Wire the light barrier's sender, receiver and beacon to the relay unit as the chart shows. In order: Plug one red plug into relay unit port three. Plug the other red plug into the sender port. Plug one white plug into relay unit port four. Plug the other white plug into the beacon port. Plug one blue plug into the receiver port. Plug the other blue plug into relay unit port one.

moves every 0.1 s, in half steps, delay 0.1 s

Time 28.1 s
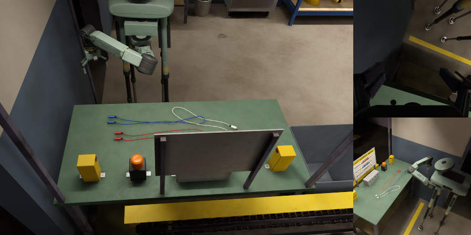C550 R396768570499600498590502543120e477728536

hold
B502502500
B507506500
B514512500
B521518500
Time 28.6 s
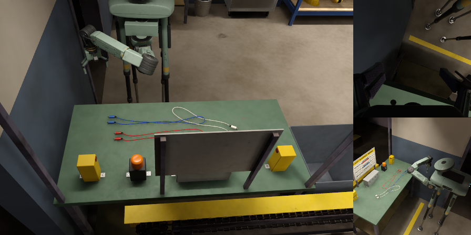C550 R397768568499600498590502543120e478727535

B527524500
B533529500
B539534500
B543538500
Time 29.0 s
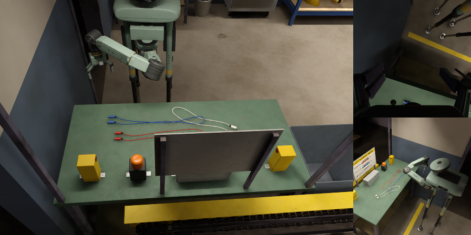C550 R410768554499600498590502543120e491727521

B546541500
B548542500
B550543500
B550543500
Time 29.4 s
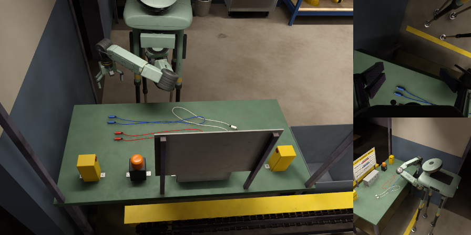C550 R427768534499600498590502543120e508727501

B549544500
B547542500
B544539500
B541535499
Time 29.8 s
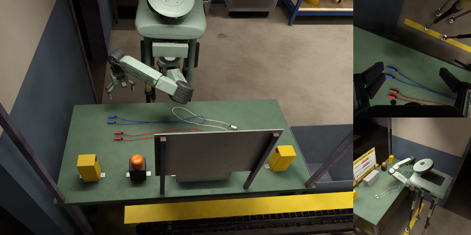C550 R443768517499600498590502543120e522728486

B537532499
B531527500
B525522500
B518516500
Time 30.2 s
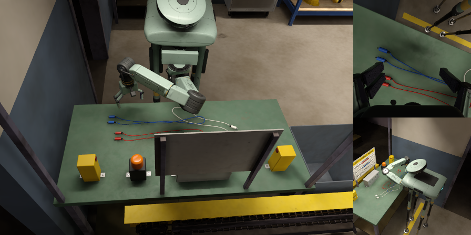C550 R457768501499600498590502543120e538728468

B511510500
hold
hold
hold
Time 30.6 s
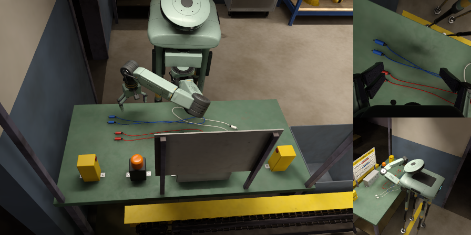C550 R459768499499600498590502543120e540728465

hold
hold
R500500500500520500460
R500500500500544500460
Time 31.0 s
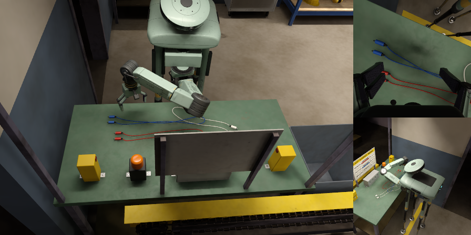C550 R459768499499600498591502542120e540728465

R500500500499572498460
R500500500499590498460e488520490
R498500499499600498460e500498500
R500500500499602498460e502498501
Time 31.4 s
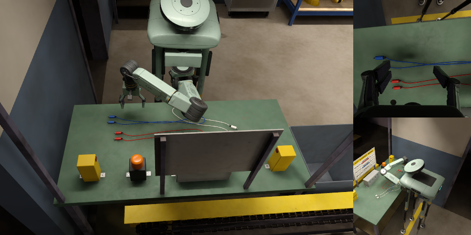C550 R459768499499600498598500480089e538732463

R500500500499600498460e498502499
R500500500501602498460e500502500
R500500500499602498461e500498500
R500500500499602498500e500498500
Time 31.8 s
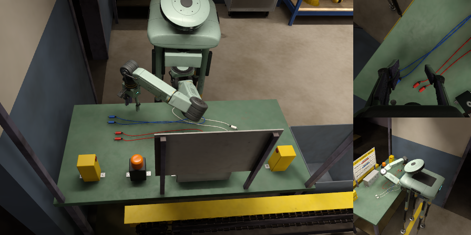C550 R459768499499600498567499426057e538732463

R500500500499602498500e500500500
R500500500501602498500e502500501
R500500500499604498500e502498501
R500500500499600498500e502498501
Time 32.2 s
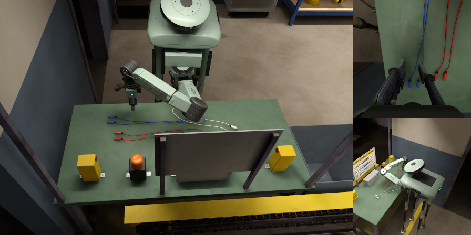C550 R459768499499600498491498400032e538732463

R500500500499586498500e502498501
R499500502501566498500
R496498507504538501500
R487496515509512505500
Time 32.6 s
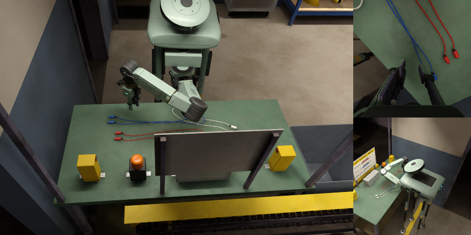C550 R459768499499600499446498416032e537734462

R479492527519498508500
R469488539526496510500
R463482547532496512500
R459476552536494513500
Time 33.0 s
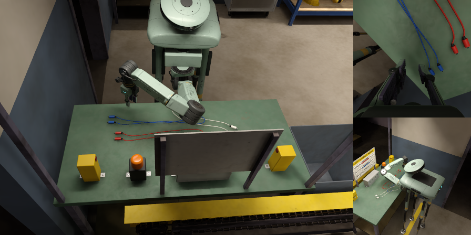C550 R454766505493599512446507416032e535736461

R460468555538492514500
R461464553538492514500
R461460551538492512500
R463456547538492512500
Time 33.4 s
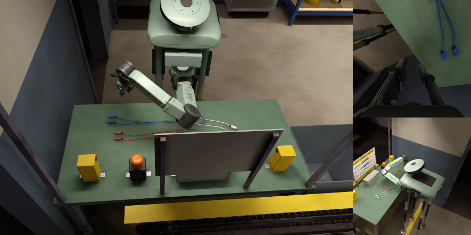C550 R445758518482590540450527418032e529743459

R464450543538492512500
R464446541539492510500
R467444540539492510500
R466440536539492510500
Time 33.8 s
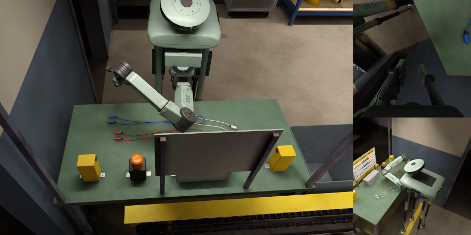C550 R437747527473574561452545425032e524748458

R470436531539492508500
R468432528540492506500
R470430524540490506500
R471428518540490506500
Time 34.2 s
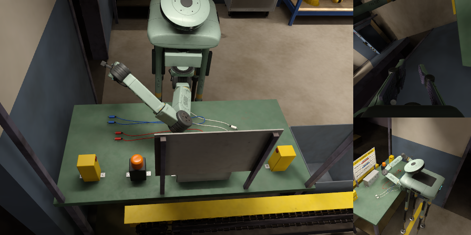C550 R431733533466554577454562437032e520752457

R473428515540490506500
R472426510540492506500
R474426504539492503500
R473424500539490503500
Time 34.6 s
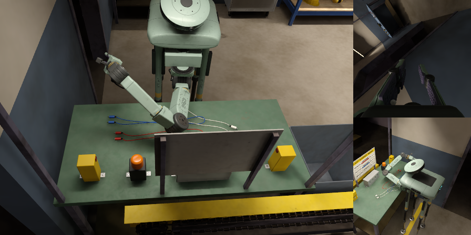C550 R425717535460529587455576453032e516756457

R475424494539490501500
R476424491541492502500
R476424484541492502500
R475424480541490502500
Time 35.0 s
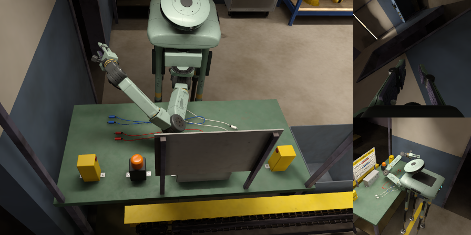C550 R420701533454504589457586474032e512759457

R478428477540490500500
R477428472540490498500
R475430465540492498500
R476434463538492499500
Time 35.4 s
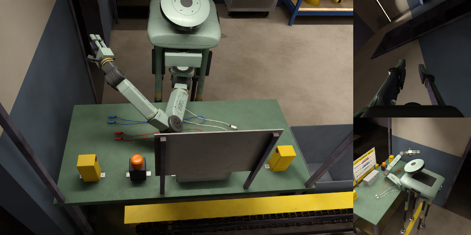C550 R415686527448480583459591496032e509761458

R477438459539490497500
R478442456539490497500
R477446451540490498500
R476450449541492496500
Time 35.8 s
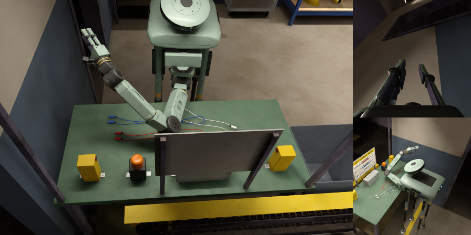C550 R410674518443460571461590519032e507762458

R476454447539492495500
R476458442537490495500
R475464438538490493500
R476470436540490491500
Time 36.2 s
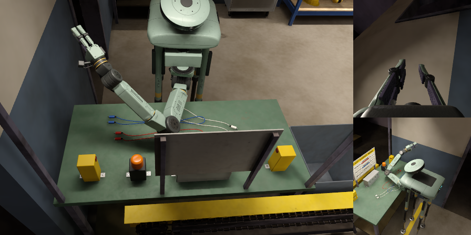C550 R405665506437445555463583541032e507761458

R474476434540488491500
R474482434538488493500
R475490432536488490500
R473496431537488488500
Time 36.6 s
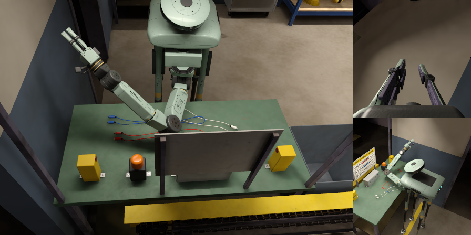C550 R399661492429437533464572559032e509759458

R475502432537488488500
R473510429537486488500
R476518428536484486500
R477526430534484485500
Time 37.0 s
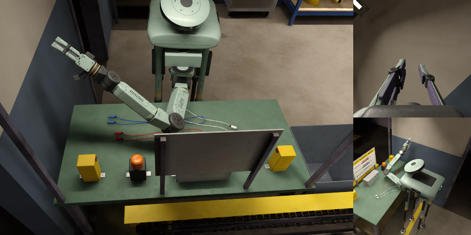C550 R395662480423438513464560572032e512756458

R479534431534484485500e533460502
R479540431532484483500e532456504
R485546433531482480500e538452505
R491552441531482480500e536454507
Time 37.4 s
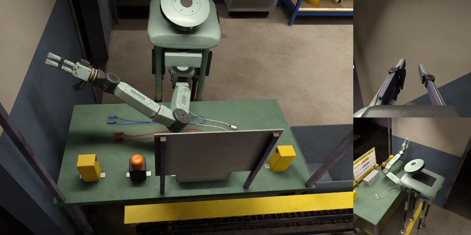C550 R390669465416446490461546580032e518749458

R497560447531480480500e537454509
R505564456529480480500e538452512
R513568464528480477500
R518570474526480477500
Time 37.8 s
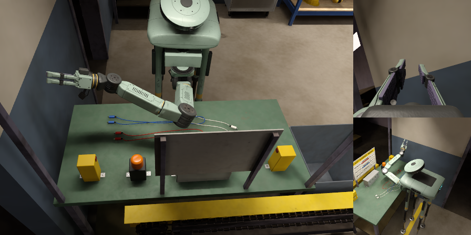C550 R391684454413465466455533583032e527738460

R524574482527480475500
R528574490527480475500e529466513
R535574496525480474500e522480509
R535574502523482473500e513494504
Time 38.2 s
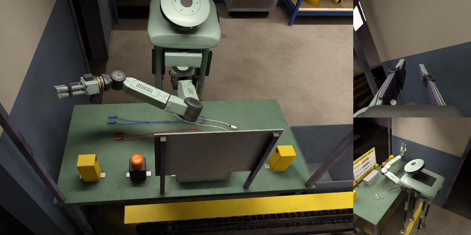C550 R397699451415488449448526581032e534732462

R535574502523482472500e508500500
R535576502526484470500
R532572497524486470500e505492504
R531574493524486470500e494506498
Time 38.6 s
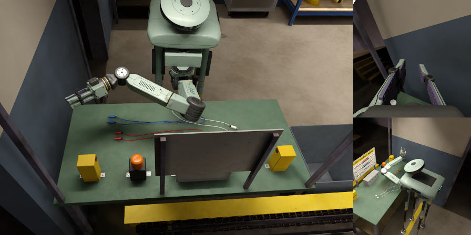C550 R404715451421515440444524579032e536731463

R528572492522488469500e490506497
R526570496522492469500e496496501
R517544499515496479500
hold
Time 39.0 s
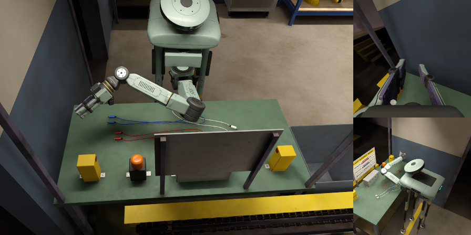C550 R410728450430537439444523579032e535732462

R501502498
hold
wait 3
R498500499
hold
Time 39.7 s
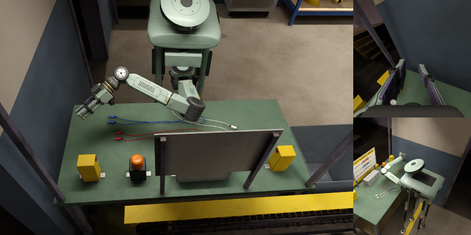C550 R410728450430538439444523579032e535732463

hold
hold
R512530502508498486500
R525558501517498472500
R532572504521498467500
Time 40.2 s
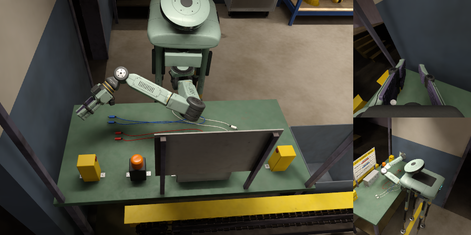C550 R411732450433544440445524580032e535732463

R534570506523500467500e501496502
R533568508523502465500e499496502
R533564508523506465500e496502499
R532562512523508467500e495506496
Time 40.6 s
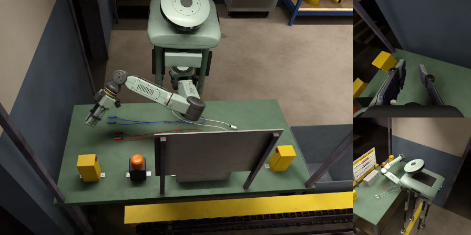C550 R418746452446568450451524584032e535732463

R534562512523508467500e495508496
R533558514522510469500e491512495
R533556516524512470500e491512495
R532552518524514470500
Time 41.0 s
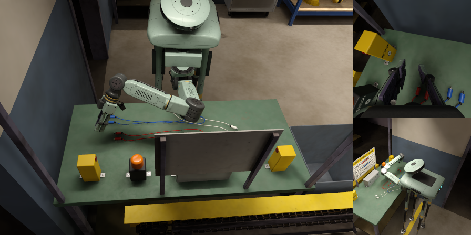C550 R425759454461585465462520591032e534734462

R534550519524516470500
R534548519523518472500
R532546518523518473500
R530540518520518475500
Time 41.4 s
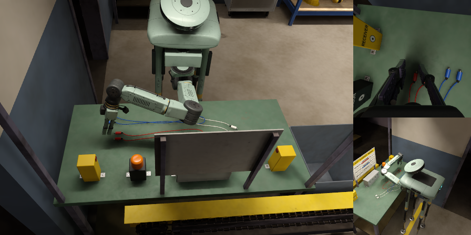C550 R431768458475595482475512596032e533737461

R526534516519516479500
R520524510515512486500
R513516506509508490500
R508508502
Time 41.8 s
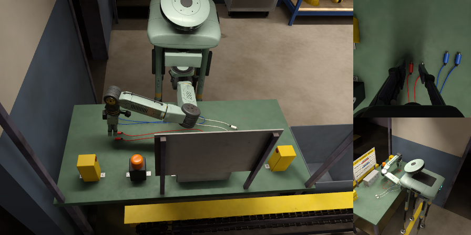C550 R437776461488599498488501599032e530741459

hold
hold
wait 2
R504506499500502500500
R511516499
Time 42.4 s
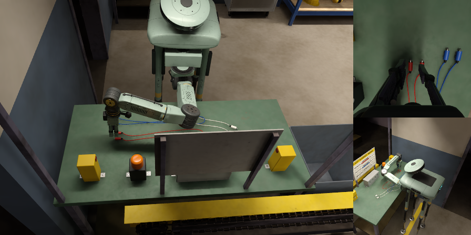C550 R438776461490599499489500599032e530742459

R522534496501502498500e525512499
R526544496501504498500
R524548497500504500500
R515546498
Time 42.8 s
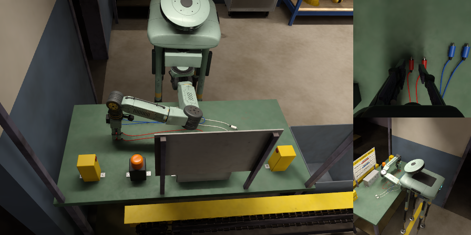C550 R442784461491600499491500600032e536746459

R509532499
R502518499
R500508500
hold
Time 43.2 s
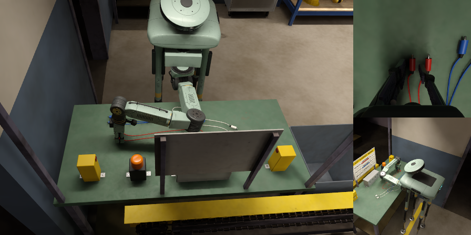C550 R444789460490600499491500600032e538749458

hold
R500502500
R500504500
hold
hold
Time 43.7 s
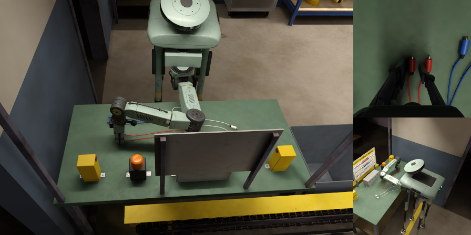C550 R443790460490600499491500600032e537749458

R500502500500500500468
hold
hold
hold
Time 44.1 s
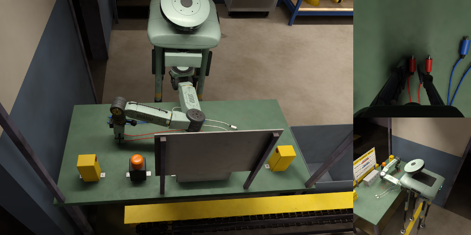C550 R443790460490600499491500600018e537749458

hold
hold
hold
hold
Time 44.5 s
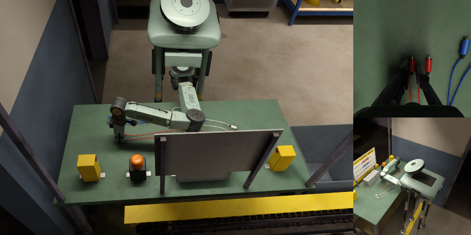C550 R443790460490600499491500600014e537749458

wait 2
R502494501
R506486500502498501500
R515470498500492500500
R528458496500484500500e524470509
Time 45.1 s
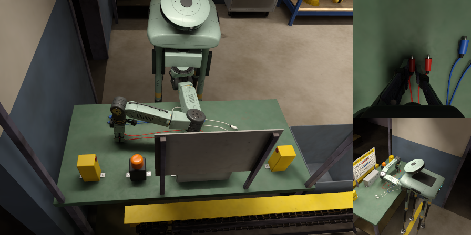C550 R444788460490599500490500600014e539748459

R546450493500476500500
R562448489500468500500
R577456486500464500500
R586470486502462499500
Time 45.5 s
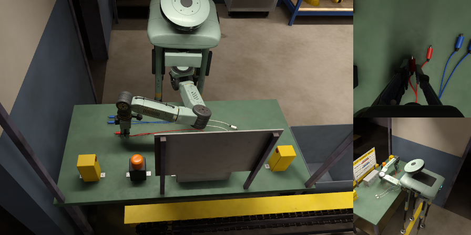C550 R455778459490599497472500596014e549742462

R594484485502460499500e584492532
R596492485501460498500e588484541
R599496484501460498500e593464558
R601498485501460498500e590468563
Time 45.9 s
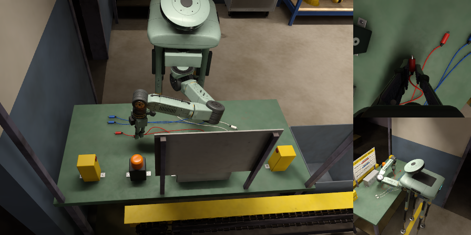C550 R472775456491599495449500586014e563741468

R598498486500462500500e583490559
R601498485500460500500e577504557
R601498485501460498500e572502559
R598498486501460498500e564504559
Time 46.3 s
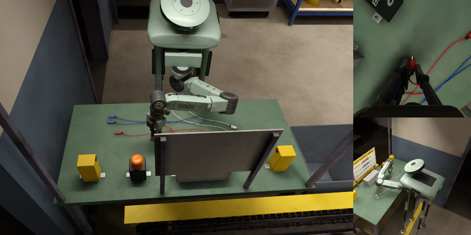C550 R495774452493599492424499565014e585738484

R599498484501460498500e559506560
R601498485501460498500e554504562
R601498485500460500500e550506563
R599498484500462500500e544506561
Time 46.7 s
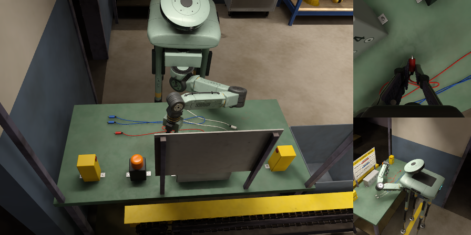C550 R516774449496600491409500541014e597739497

R594500480501462498500e536492561
R589506477501460498500e525470562
R568512468501462498500e514470544
R551518461500464500500e505486518
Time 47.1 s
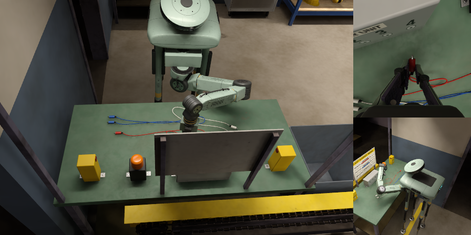C550 R535775445498600491401500513014e602736508

R529524459498472499500
R516524461498478499500
R504514472498488499500
R501506482500494500500
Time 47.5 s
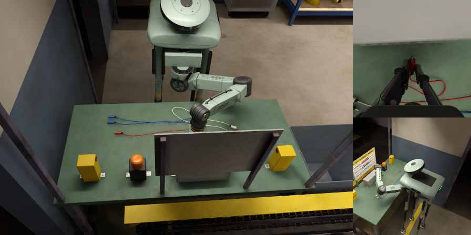C550 R541779437500600491400500494014e602736507

hold
R499502498
R500500500498500499500
R500500500
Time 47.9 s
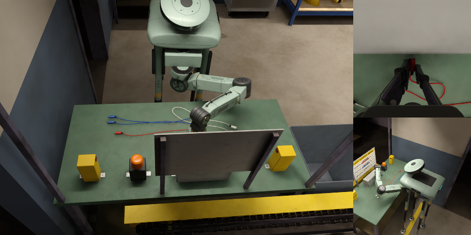C550 R541780435500600491400500493014e601737506

hold
hold
hold
R499500496502498501500
R499500491502494499500
